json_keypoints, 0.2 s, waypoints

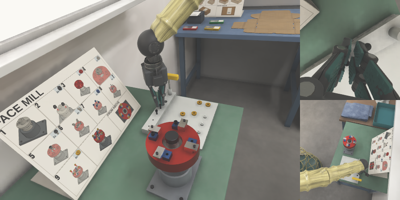R 857 -137 55, 0 -1 -100, -87 -49 0, 8. Base. Camera 658 434 522, 30 -73 -61, -95 -28 -14
{"arm": {"points": [857.0, -136.5, 175.4, 869.7, -130.4, 55.4, 844.9, -144.1, 55.5]}, "base": [0.0, 0.0, 0.000]}

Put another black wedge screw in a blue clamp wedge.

{"arm": {"points": [857.0, -136.4, 183.4, 866.1, -132.4, 63.4, 848.5, -142.1, 63.5]}}
